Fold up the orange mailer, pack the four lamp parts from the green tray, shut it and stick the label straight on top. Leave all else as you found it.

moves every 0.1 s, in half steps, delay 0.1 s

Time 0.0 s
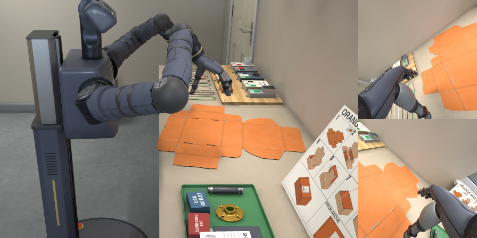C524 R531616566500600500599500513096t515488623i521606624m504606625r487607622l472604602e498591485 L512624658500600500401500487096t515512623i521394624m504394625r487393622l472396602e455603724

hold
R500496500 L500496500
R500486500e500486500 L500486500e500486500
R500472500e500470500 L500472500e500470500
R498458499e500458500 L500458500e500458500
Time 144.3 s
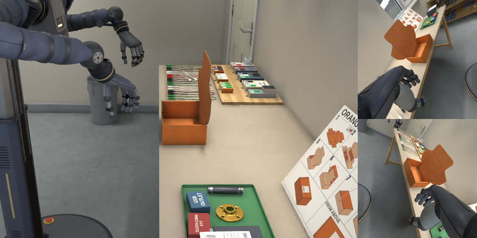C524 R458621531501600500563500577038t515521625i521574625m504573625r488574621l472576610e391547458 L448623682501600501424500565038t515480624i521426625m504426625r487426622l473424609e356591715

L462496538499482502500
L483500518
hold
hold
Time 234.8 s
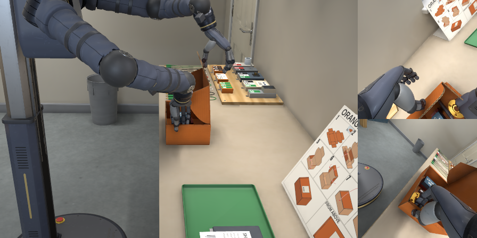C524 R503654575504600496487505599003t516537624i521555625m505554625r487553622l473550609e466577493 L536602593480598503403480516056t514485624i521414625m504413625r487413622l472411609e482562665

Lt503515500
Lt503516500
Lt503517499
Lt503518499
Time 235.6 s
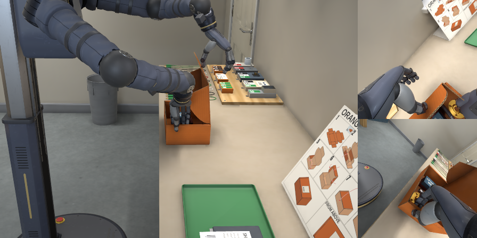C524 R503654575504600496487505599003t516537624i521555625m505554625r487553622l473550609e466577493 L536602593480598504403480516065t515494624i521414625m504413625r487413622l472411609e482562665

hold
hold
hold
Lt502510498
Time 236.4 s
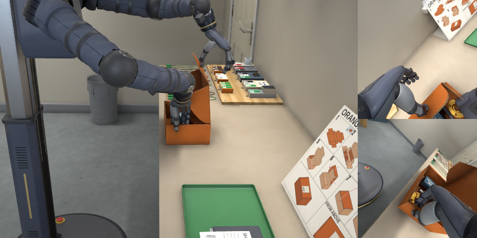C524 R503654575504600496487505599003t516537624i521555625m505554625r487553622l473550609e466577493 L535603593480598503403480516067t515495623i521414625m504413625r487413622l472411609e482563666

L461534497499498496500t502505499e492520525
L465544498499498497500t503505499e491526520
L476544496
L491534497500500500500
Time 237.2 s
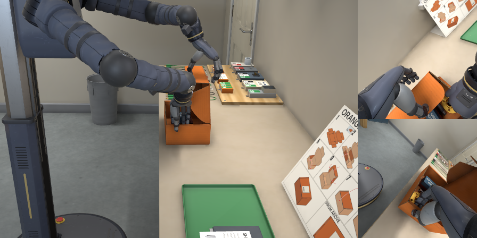C524 R503654575503600496487505599003t516537624i521555625m505554625r487553622l473550609e466577493 L526611593483598502403482515068t517497622i521414625m504413625r487413622l472411609e480568670

Rt505536481i499480491m500489495
R501516496499500504500t501516494i499491497m500495498r501498499l500499500 L511506499t498499500
R502506501500500500500t500499500i501500500m500501500r500501500l500501500 L517508500t498498501
R504504501t500498500i501502500m501502500r500502500l500502500 L521508501t498497500
Rt500498500i501503500m500503500r500503500l500504500 L520506503t498496500
Rt500497500i500504500m500504500r500504500l500505500 L518504502t498495500
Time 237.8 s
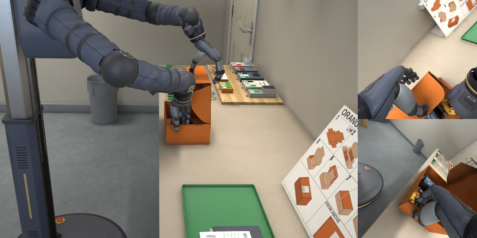C524 R503654575503600496486505599007t516534624i521557625m505556625r487554622l473551609e466577493 L528612593482598502403482515068t516497623i521414625m504413625r487413622l472411609e480568669

R499500502t500491500i500511500m500511500r500512500l500515500 L516504503
R496492501t499491500i500511500m500512500 Lt498496500
R492484499r500510500l500509500 Lt498496500
R485472499i500503500m499503500l500507500 Lt499496500
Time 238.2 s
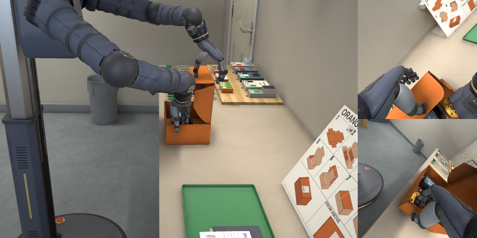C524 R503653575503600496487505599025t516527624i521567625m505566625r487565622l473564609e466577493 L531612593482598502403482515065t515493623i521414625m504413625r487413622l472411609e480568669

R477462499r501503500
R470460494 L504504501
R470460488 Lt499496501
R479464476
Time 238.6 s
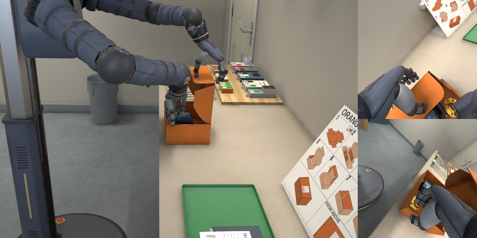C524 R497645574503600496487505599031t515524624i521569625m504569625r488570622l473571609e462572487 L531612593482598502403482515064t515493623i521414625m504413625r487413622l472411609e480568669

R492468461e477474469
R505468442506504502500e465472460
R512466428512508502500
R515466425520514503500
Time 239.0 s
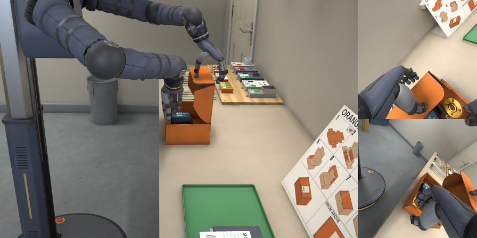C524 R496637564503600499489502599031t515524624i521569625m504569625r488570622l473571609e454566478 L531612593482598502403482515064t515492624i521414625m504413625r487413622l472411609e480568669

R517470432526518505500
R518478449523518506500
R514486467516512503500
R508494484508506503500
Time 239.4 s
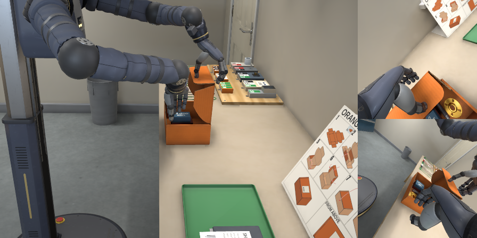C524 R499631552501599514500486599031t515524624i521569625m504569625r488570622l473571609e445565472 L531612593482598502403482515064t514492624i521414625m504413625r487413622l472411609e480568669

R504498495 Lt500498500
hold
hold
hold
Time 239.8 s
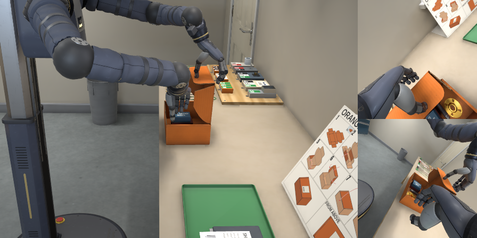C524 R500630550500599517503483598031t515524624i521569625m504569625r488570622l473571609e443565471 L531612593482598502403482515064t515492624i521414625m504413625r487413622l472411609e480568669

hold
R497500501
hold
R497500501 Lt500498501
hold
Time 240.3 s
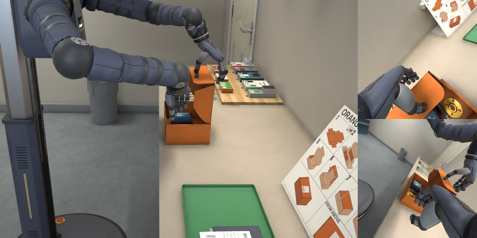C524 R500630550500599517503483599031t515524624i521569625m504569625r488570622l473571609e443565471 L531612593482598502403482515064t515493624i521414625m504413625r487413622l472411609e480568669

hold
hold
R534510501498498499500 L494508500
R569520503496496499500 L481512500
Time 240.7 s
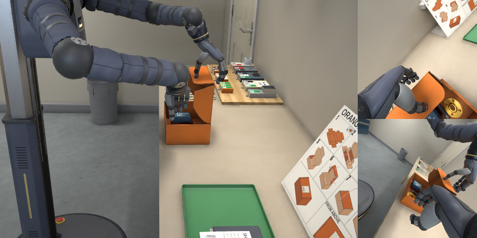C524 R502631550500599516502484599031t515524624i521569625m504569625r488570622l473571609e445566472 L530612593482598502403482515065t515493625i521414625m504413625r487413622l472411609e480568669

R593526507496494501500e572520550 L477516500
R602532510496492501500 L478518501500498500500t500498499
R602538518494492500500 L478518501
R593546524494492498500 L477516500
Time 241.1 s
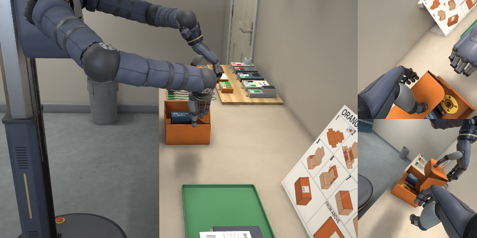C524 R523638552499599513497487599031t515524624i521569625m504569625r488570622l473571609e461572486 L525615593482598502403482514064t515493624i521414625m504413625r487413622l472411609e479571671

R585550529494492498500 L477518499
R575552534494494498500 L477520499t500499500
R558546539494496498500 L479522499
R540540543494496498500 L479522499e496508505
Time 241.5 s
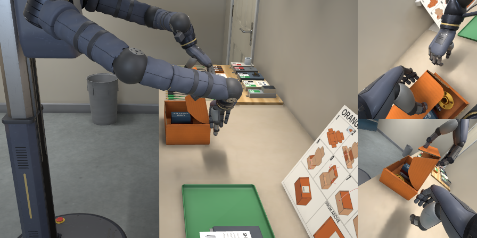C524 R539648560499599510492490599031t515524624i521569625m504569625r488570622l473571609e475578507 L520618592483598502403482514064t515493624i521414625m504413625r487413622l472411609e478574672

R522532552 L479524499e496506505
R509526560 L481524500
R498522561 L483526500501500503500
R493518557e508508526 L485528499500500500500t500499501
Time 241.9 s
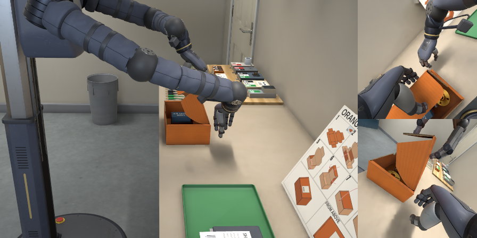C524 R541654570499600509490491599031t515524624i521569625m504569625r488570622l473571609e478581518 L515622592482598502403482514065t515493624i521414625m504413625r487413622l472411609e477574673

R490512541e503502510 L485530499499500489500t500499501
R487504521 L481534500498500476500
R489500507 L478534501496500469500
R494500500 L478534501496500469500
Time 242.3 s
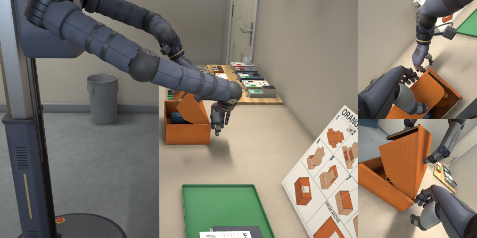C524 R539656578499600508490492599031t515524624i521569625m504569625r488570622l473571609e479582520 L512628592493600501401493514067t515495625i521413625m504413625r487413622l472411609e476579674

L483532500495500471500t500496500
L489528501495500477500t499495500
L497518501498500487500
hold
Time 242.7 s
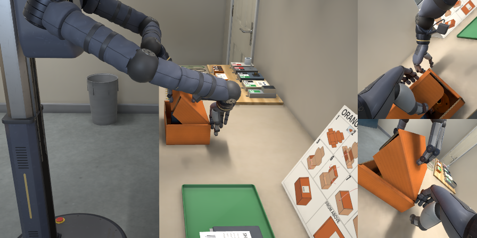C524 R539656578499600508491492599031t515524624i521569625m504569625r488570622l473571609e478582519 L508634592511599498402511514066t515495624i521413625m504413625r487413622l472411609e472585678

Lt499495500
hold
L504506501501500498500t500495500
R500502500 L497520501498500487500t500495500
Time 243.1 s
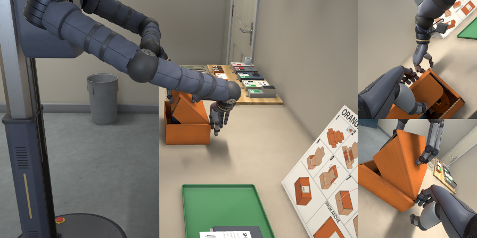C524 R539656577499600508491492599031t515524624i521569625m504569625r488570622l473571609e478582519 L508634592512599498402512514065t515494624i521413625m504413625r487413622l472411609e471585678

R498502499502498501500 L491532501498500476500
R498500499 L487540502498500470500e482530502
L487540502496500469500
L485532501496500480500
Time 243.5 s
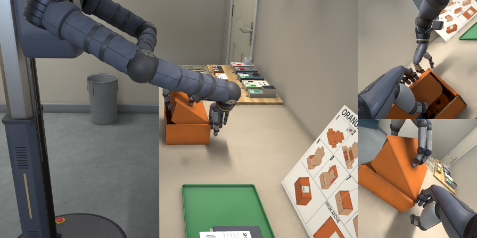C524 R538656577499600509490491599031t515524624i521569625m504569625r488570622l473571609e478582519 L506639592528596496405529514065t515493624i521413625m504413625r487413622l472411609e469590678

L485524501500500494500
L487514502504500514500i500501501
L487508500505502529500i500503501
L487506500505500534500i500505501e511484498
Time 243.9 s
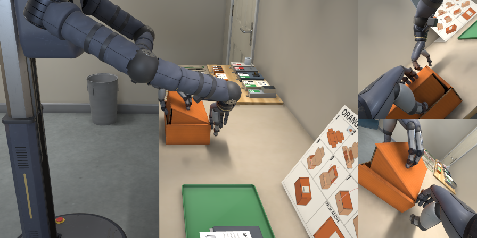C524 R538656577499600509490491599031t515524624i521569625m504569625r488570622l473571609e478582519 L503643592527596496405528514069t515493624i521409625m504409625r487413622l472411609e466594678

L487510500506500532500t500495500i500504500m500502500r500503500l500503500e511486493
L487516500505500527500t500494500i500506500m500503500r501500500l501500500e506494494
L488520498503500522500t500504500i500502500m500504500r500499500l500499500e502500494
L492524499501500515500i500502500
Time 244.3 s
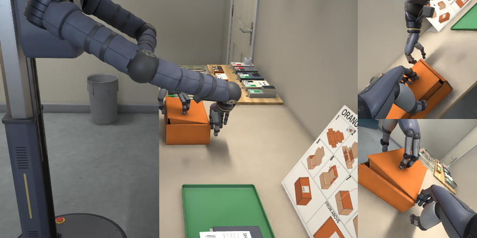C524 R538656577499600509490491599031t515524624i521569625m504569625r488570622l473571609e478582519 L499646592504600499401504514061t515487624i521413625m504411625r488413622l473411609e468591677

L496524499501500509500m500504500
L500516500
Li500499500m500503501
hold
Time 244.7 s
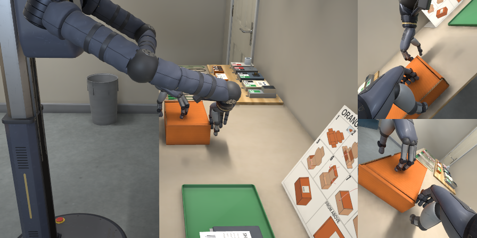C524 R538656577499600509490491599031t515524624i521569625m504569625r488570622l473571609e478582519 L499648592501600500401501514064t515493624i521414625m504413625r487412622l472411609e468592676

hold
hold
hold
R501500498 Li500498500
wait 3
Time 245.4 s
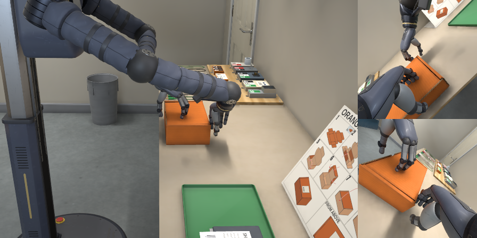C524 R538656577499600509490491599031t515524624i521569625m504569625r488570622l473571609e478582519 L499648592502600500401502514065t515493624i521413625m504413625r487412622l472411609e468592676

R500474500 L502506501
R500448500 L505500498500500500500m500502501
R503444499 L505476498
R500458500 L503452499i500501500
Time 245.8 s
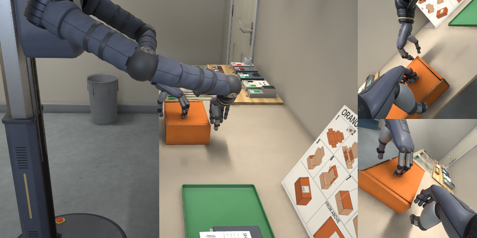C524 R538649577499600509490491599031t515524624i521569625m504569625r488570622l473571609e478580516 L499648592502600500401502514064t515493624i521412625m504415626r487412622l472411609e468592676

R500476500 L502446501m500499500
L499456502m500498500e514478503
L502474501
hold
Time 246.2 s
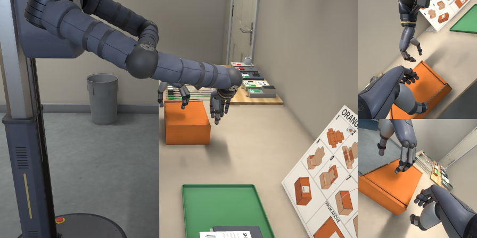C524 R538645577499600509490491599031t515524624i521569625m504569625r488570622l473571609e478577514 L499638592502600500401502514065t515493624i521413625m504414626r487412622l472411609e471587677

hold
hold
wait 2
L497500501
R497500501 L495498502
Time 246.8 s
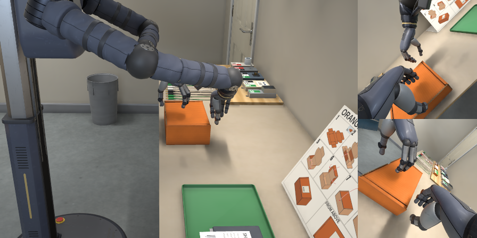C524 R538645577499600509490491599031t515524624i521569625m504569625r488570622l473571609e478577514 L499638591502600500401502514065t515493624i521413625m504413626r487412622l472411609e471587677

hold
hold
hold
L500498500
R500498500e503496497 Le502504501
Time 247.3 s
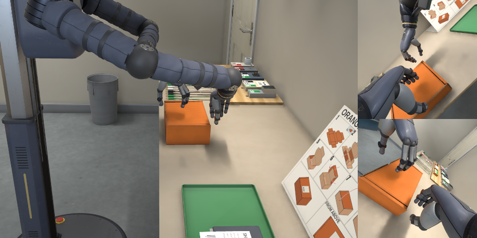C524 R538645577499600509490491599031t515524624i521569625m504569625r488570622l473571609e478577513 L499637592502600500401502514065t515493624i521413625m504413626r487412622l472411609e471587677

Re504500493 Le504508499
Re503510491 Le506514500
Re501516490 L500498500e508518501
Re501518490 Le509520499
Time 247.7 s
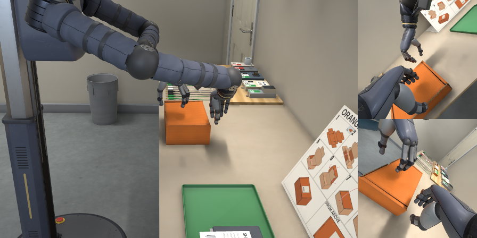C524 R538645577499600509490491599031t515524624i521569625m504569625r488570622l473571609e479579512 L499637592502600500401502514065t515493624i521413625m504413626r487412622l472411609e472590677

Re501518490 Le509520499
Re501518490 Le509520499
Re501518490 Le509520499
R500500500e503516492 L500500500e507518498
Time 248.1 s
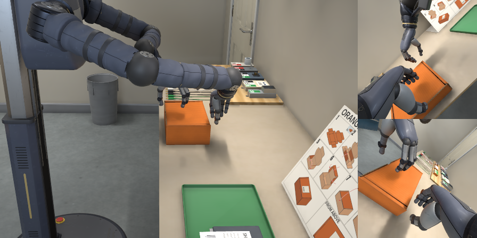C524 R538645577499600509490491599031t515524624i521569625m504569625r488570622l473571609e479582510 L499637592502600500401502514065t515493624i521413625m504413626r487412622l472411609e473594677

Re501514496 Le505514498
Re501510498 L500502500e504510499
R500500500
L498500499
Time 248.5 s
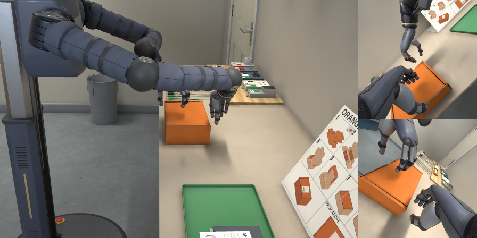C524 R538645577499600509490491599031t515524624i521569625m504569625r488570622l473571609e479585508 L499637592502600500401502514065t515493624i521413625m504413626r487412622l472411609e474597677

hold
hold
hold
hold
Re497512501
